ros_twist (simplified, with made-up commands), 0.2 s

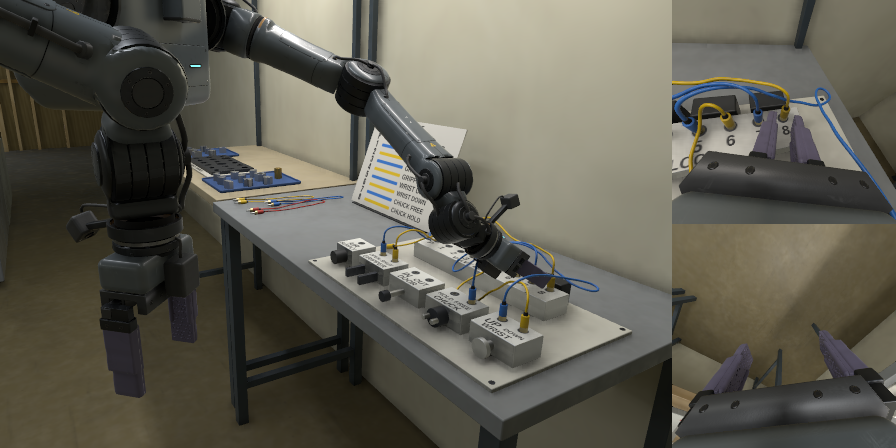R 261 -383 158, 0 0 -100, 0 100 0, 94. L 719 142 80, 77 33 -54, 39 -92 0, 22. Base. Camera 549 -805 456, -21 93 -30, 97 23 1

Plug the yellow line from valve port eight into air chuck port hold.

right_twist: {linear: {x: 0.000, y: 0.000, z: 0.000}, angular: {x: 0.00, y: 0.00, z: 0.00}}
right_gripper: {position: 0.094}
left_twist: {linear: {x: -0.110, y: 0.031, z: 0.139}, angular: {x: -0.05, y: 0.22, z: -0.34}}
left_gripper: {position: 0.022}
cmd_vel: {linear: {x: 0.000, y: 0.000}, angular: {z: 0.00}}
